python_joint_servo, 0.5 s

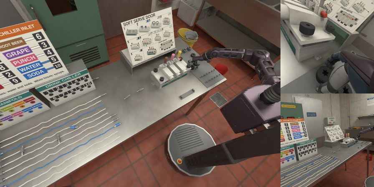R joints 85 35 -105 81 102 -33 3, 567 -51 844, -16 20 -97, 77 64 0, 54, tips 12 6 105, 20 73 105, 6 72 105, -8 34 55, -18 33 50. Torso joints 616. Base. Camera -60 638 1703, 48 -18 -86, -29 -96 4
arm.servo_j([1.483, 0.610, -1.835, 1.414, 1.781, -0.584, 0.056])
arm.gripper.move(0.054)
arm.move_thumb(0.012, 0.006, 0.105)
arm.move_index(0.020, 0.073, 0.105)
arm.move_middle(0.006, 0.072, 0.105)
arm.move_ring(-0.008, 0.034, 0.055)
arm.move_little(-0.018, 0.033, 0.050)
torso.move(0.616)
base.move(0.000, 0.000, 0.000)

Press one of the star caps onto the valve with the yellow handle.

arm.servo_j([1.484, 0.611, -1.836, 1.415, 1.780, -0.583, 0.058])
arm.gripper.move(0.022)
arm.move_thumb(0.012, 0.021, 0.105)
arm.move_index(0.019, 0.056, 0.105)
arm.move_middle(0.006, 0.055, 0.105)
